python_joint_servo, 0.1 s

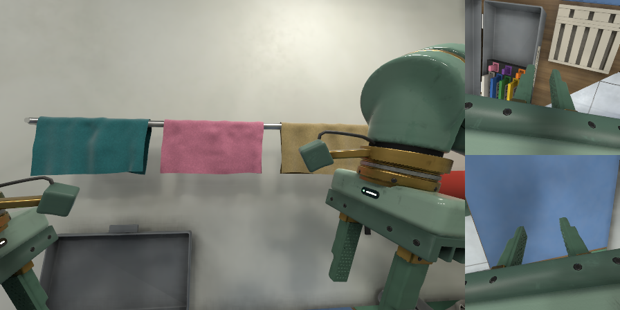R joints 151 42 -71 102 -115 138 -79, 520 -167 257, 22 17 -96, 96 12 24, 50. L joints 152 51 -82 109 -104 113 -68, 556 186 211, 30 -25 -92, -95 5 -32, 24. Torso joints 38. Base. Head -6 -6. Camera 315 -9 381, 99 -10 10, -10 -99 0
right.servo_j([2.630, 0.726, -1.234, 1.786, -2.005, 2.404, -1.371])
right.gripper.move(0.050)
left.servo_j([2.647, 0.887, -1.435, 1.899, -1.813, 1.971, -1.187])
left.gripper.move(0.024)
torso.move(0.038)
base.move(0.000, 0.000, 0.000)
head.move(-0.100, -0.100)

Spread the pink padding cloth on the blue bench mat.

right.servo_j([2.607, 0.723, -1.213, 1.755, -2.044, 2.371, -1.251])
right.gripper.move(0.046)
left.servo_j([2.633, 0.895, -1.402, 1.895, -1.817, 1.932, -1.105])
head.move(-0.100, -0.099)
